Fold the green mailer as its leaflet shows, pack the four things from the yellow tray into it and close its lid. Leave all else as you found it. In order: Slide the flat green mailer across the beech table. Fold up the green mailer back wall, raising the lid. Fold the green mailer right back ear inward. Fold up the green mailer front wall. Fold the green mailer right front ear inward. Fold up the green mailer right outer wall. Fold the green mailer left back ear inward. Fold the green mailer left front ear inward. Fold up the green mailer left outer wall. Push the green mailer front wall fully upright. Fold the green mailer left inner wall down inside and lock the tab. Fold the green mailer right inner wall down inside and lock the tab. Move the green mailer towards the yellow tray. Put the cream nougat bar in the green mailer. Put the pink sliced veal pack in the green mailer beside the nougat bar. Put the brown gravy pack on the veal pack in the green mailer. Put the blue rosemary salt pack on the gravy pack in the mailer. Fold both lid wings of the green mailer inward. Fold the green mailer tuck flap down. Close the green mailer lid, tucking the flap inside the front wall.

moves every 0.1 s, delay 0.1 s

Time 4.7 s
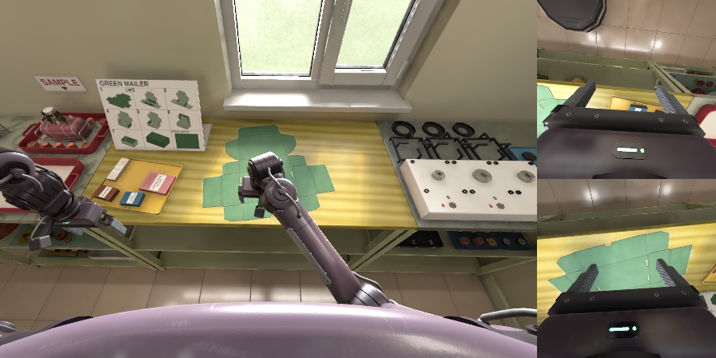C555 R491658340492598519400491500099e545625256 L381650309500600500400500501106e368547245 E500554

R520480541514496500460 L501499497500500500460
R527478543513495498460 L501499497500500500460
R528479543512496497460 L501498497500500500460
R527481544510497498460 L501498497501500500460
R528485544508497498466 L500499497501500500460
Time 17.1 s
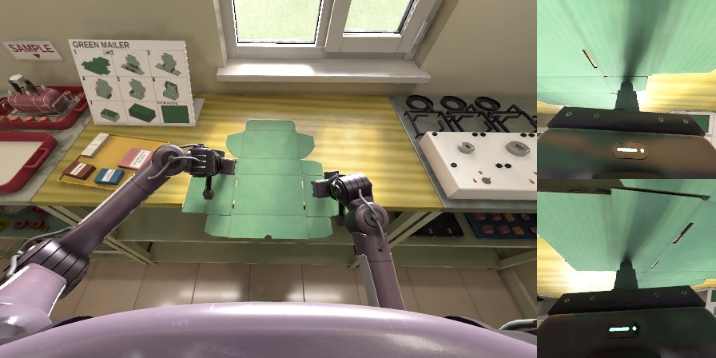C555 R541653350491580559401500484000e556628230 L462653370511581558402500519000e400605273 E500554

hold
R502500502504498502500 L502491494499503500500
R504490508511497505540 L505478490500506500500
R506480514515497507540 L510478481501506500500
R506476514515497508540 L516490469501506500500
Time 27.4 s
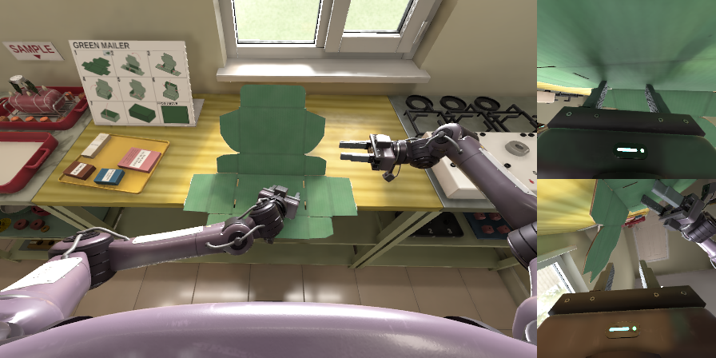C555 R551621360402512516482485403038e609586275 L512653344529561574407500536068e411609279 E500554

R502522514502499482470
R503522515501499482500
R503522515501499482500
R503522514501499482500
R503521514501500483500
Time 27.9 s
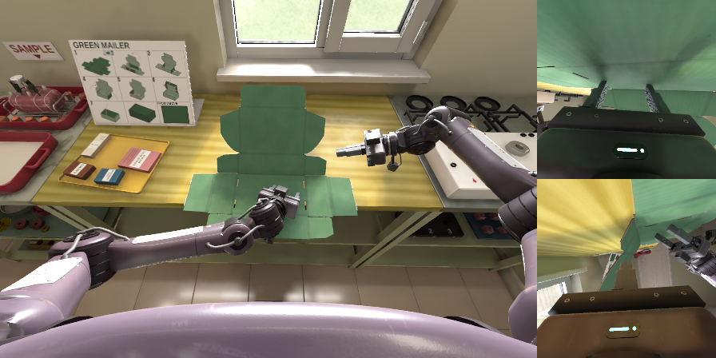C555 R553633368411543515481493402000e605579285 L512653344529561574407500536068e411609279 E500554

R503521515501500483500
R503520514501499483500
R502512509501500489500
hold
hold
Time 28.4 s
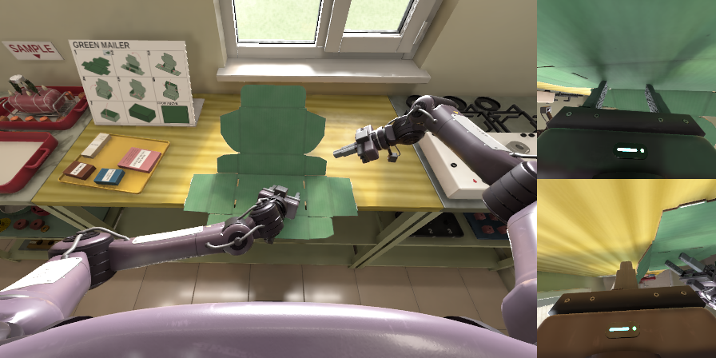C555 R555642374425564515480500402000e600575292 L512653344529561574407500536068e411609278 E500554

hold
hold
hold
R497514499
R493526499
R484523500500501500500
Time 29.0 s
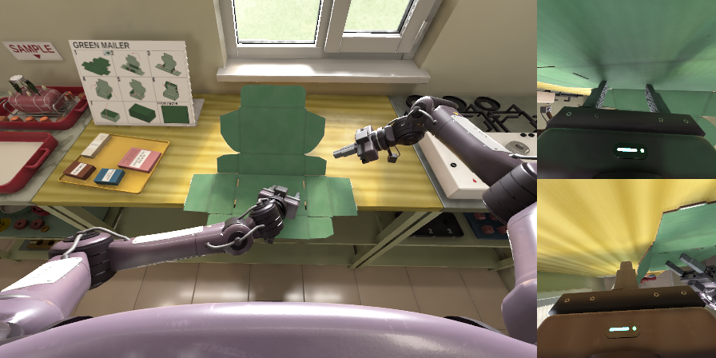C555 R554645374425564515480500402000e599576292 L512653344529561574407500536068e411609279 E500554

R475513501
R469506500
R469500499
R484493493500501500500
R500489485500503499500
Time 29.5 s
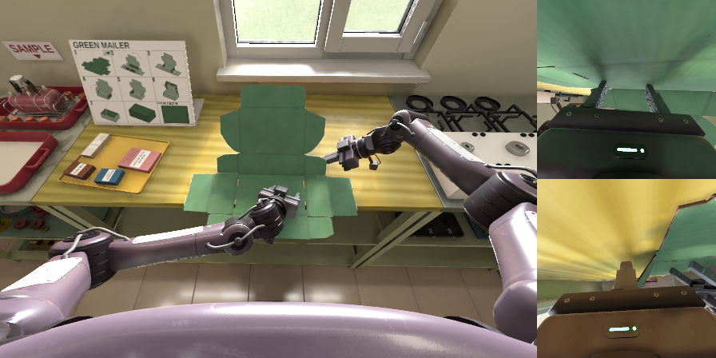C555 R542651374425564516479500402000e596582292 L512653344529561574407500536068e411609278 E500554

R505487481500508498500
R501486481499513497500
R496485483499515497500
R490485485499514497500
R484488486498514497500
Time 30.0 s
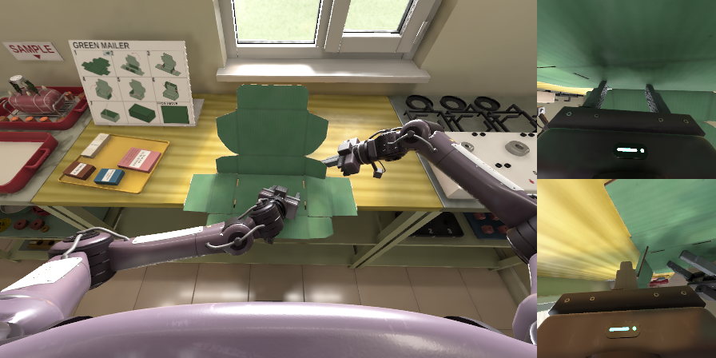C555 R541645366432567528462500407000e610584276 L512653344529561574407500536068e411609279 E500554

R481491489498514497500
R479493492498514497500
R477495495498515497500
R475498498498515498500
R479499498498514499500 L496516496496501503492
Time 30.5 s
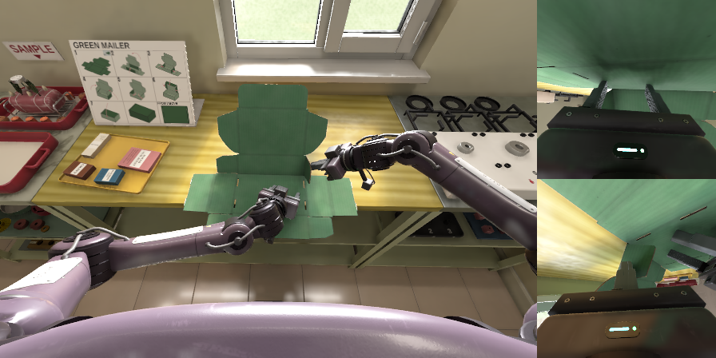C555 R532640360446573543438500421000e612586270 L512653344529561574407500536068e411609279 E500554

R499497485 L496508496494507505500
R518495469501501501500 L495499497493513508500
R517497457502498501500 L493495499493515509500
R505502450502497502500 L492493500495516508500
R496506450e517480472 L490495501495516507500
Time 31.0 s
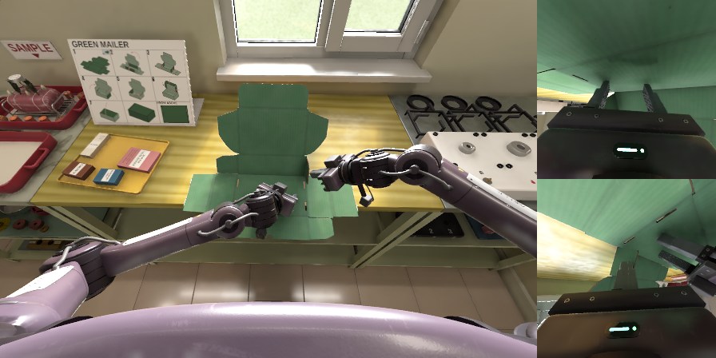C555 R532638348451573548429500429000e618583260 L511652343533570564414495550060e410611272 E500554

R491508451501498501500 L489499502495516507500
R489509451501498501500 L489501503495515508500
R490510450501498502500 L490500502495516508500
R491509451502498502500 L490499501495516507500
R491509451502498501500 L489499501495515507500
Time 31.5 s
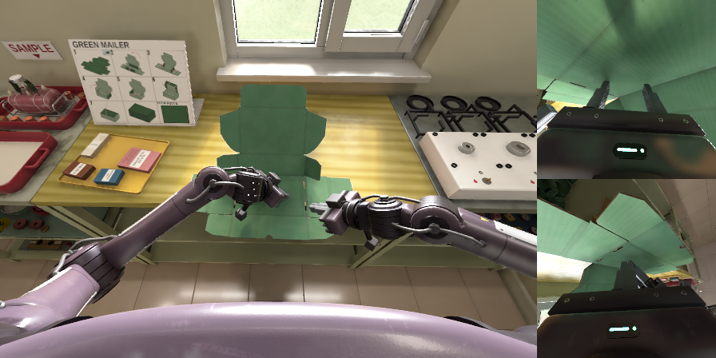C555 R529643321448570548432500427000e626573246 L506651345539580546434490574060e413612274 E500554

R487510452501497501500 L488500502495515508500
R482513457501497502500 L489500502495516508500
R472520472502498502500 L489499502495516507500
R463526488502498502500 L489499502495516507500e503480524
R459529497501498502500 L489499502495516507500e501474527
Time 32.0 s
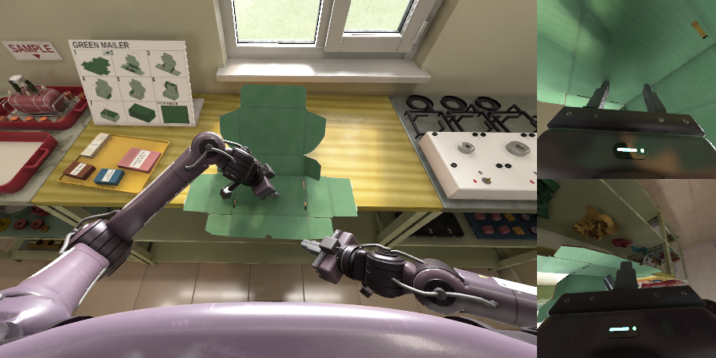C555 R520650299444567548435500424000e626575240 L501650347539588526460490591060e416607284 E500554

R460528503501498501500 L487499503495515507500e501473525
R470522517502498501500 L487499502495515507500e504473523
R482516529502498501500 L488499502495515507500e507474521
R493508522 L491504502495515507500e511475520
R499502508 L494509501496515507500e512477518
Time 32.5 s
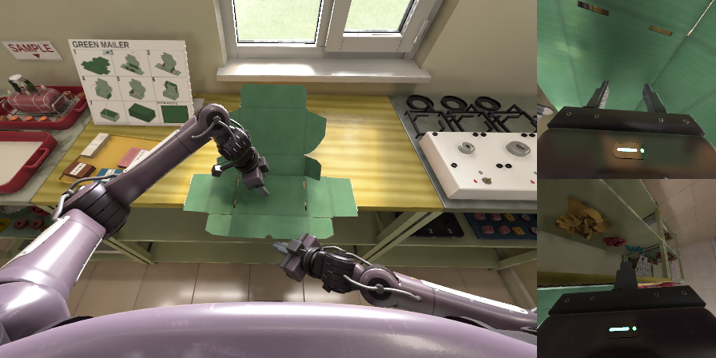C555 R502663305440564548438500421000e613599244 L495650348531595507489496599060e418592296 E500554

L496511499498509505500e508485511
L498511498e503494504
L499510498500500500500e501498501
L499511499e501499501
L499514499e501500501
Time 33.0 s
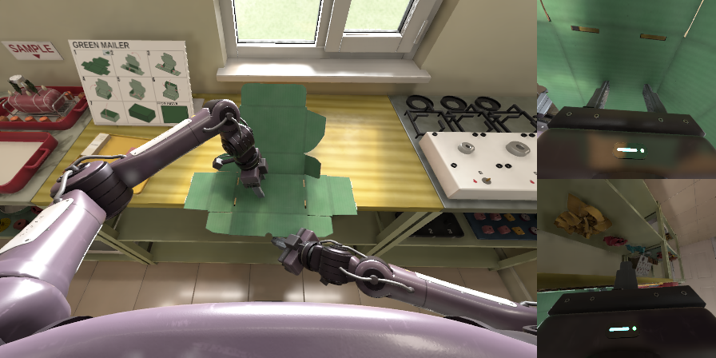C555 R502664307440564548438501421000e613599245 L493654349525597499504500600060e420585302 E500554

R500498501 L499517499e501502500
R500486502
R500473504e508489507
R500467509
R501467516
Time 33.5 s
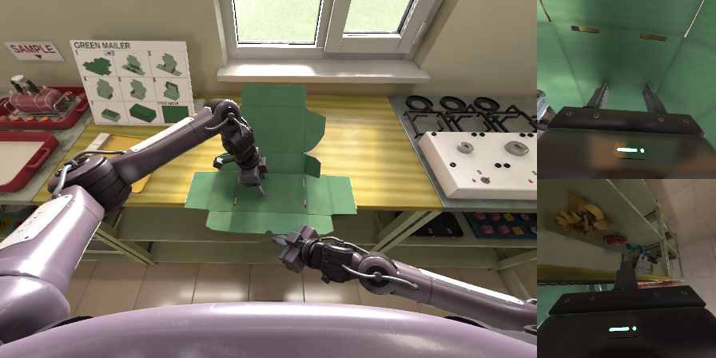C555 R502658309440564547438500421000e614597248 L493654351526597499504500600060e421583304 E500554

R507471521
R512477526
R512484531
R508491535
R505500538500501500500
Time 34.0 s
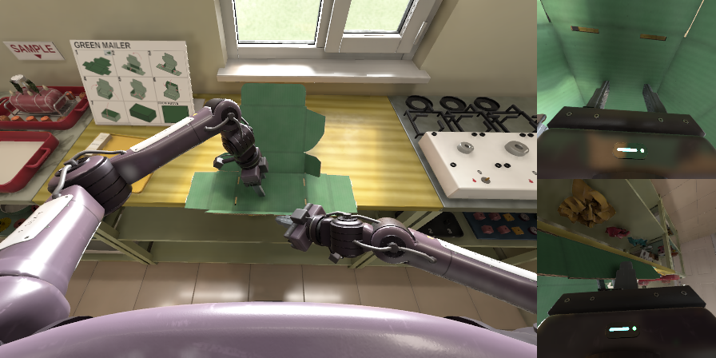C555 R505645318439564547439500421000e617592253 L493654351526597500503500600060e421583304 E500554

R504508536
R503509523
hold
hold
hold
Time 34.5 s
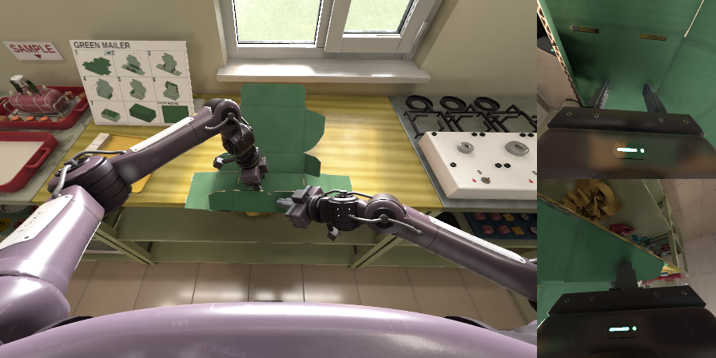C555 R506646330439564547439500421000e614594259 L493654351526597499503500600060e421583304 E500554

R506490486500498498500
R511478469499495498500
R521478465499493498500
R531487467499492497500
R539495472499492498500
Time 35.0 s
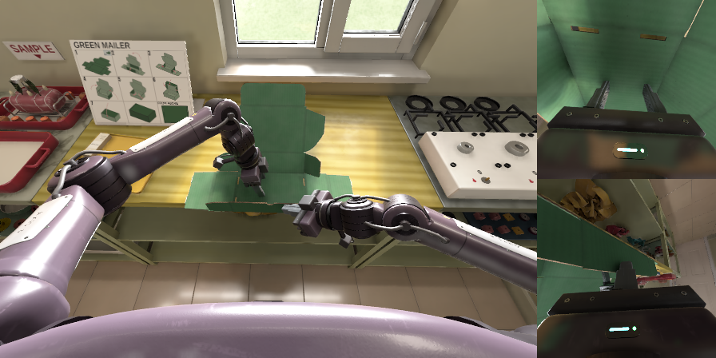C555 R511639320437566542445500417000e620585254 L493654351526597499503500600060e421583304 E500554

R543502477499492498500
R544510484498490497500
R541517493498489497500
R529527509499492498500
R516532521499495499500
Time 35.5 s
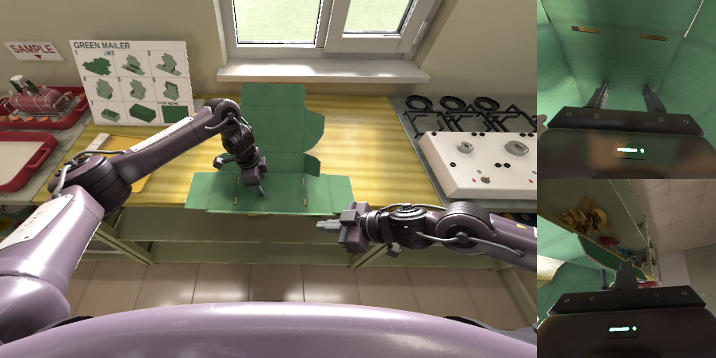C555 R534641309435570529460501408000e628560242 L493654351526597499503500600060e420583304 E500554

R510518523
R509498521499499499500
R506489520499497497500
R501488520499495496500
R496488521499494495500
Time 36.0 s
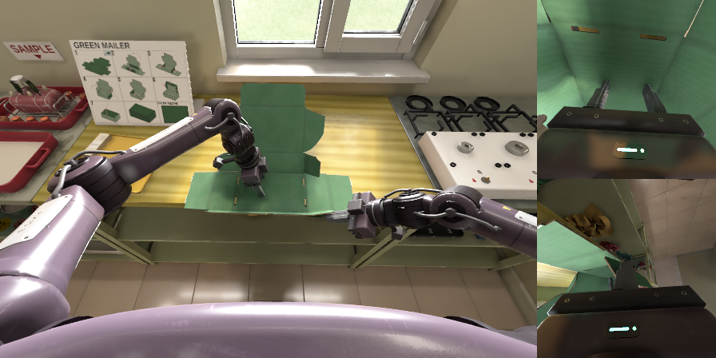C555 R541647320434571524466500406000e626569247 L493654351525597499503500600060e420583304 E500554

R492488520499494495500e491515524
R487488517499494495500
R484490514499493495500
R480493511499493495500
R477495508499494496500
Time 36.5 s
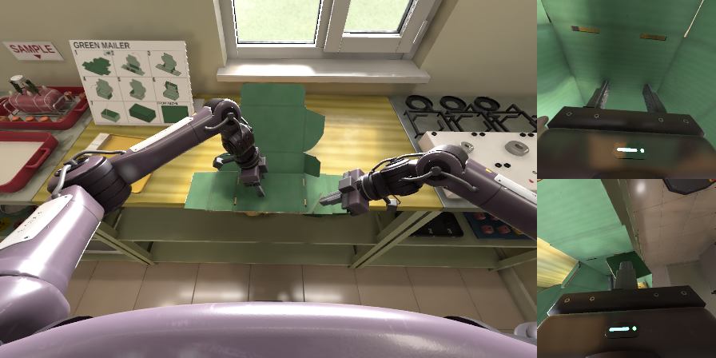C555 R536641329439578515478501403000e621578260 L493654350525597499503500600060e420583304 E500554

R476499504499494496500
R477501500499494496500
R485501499500496498500
hold
hold
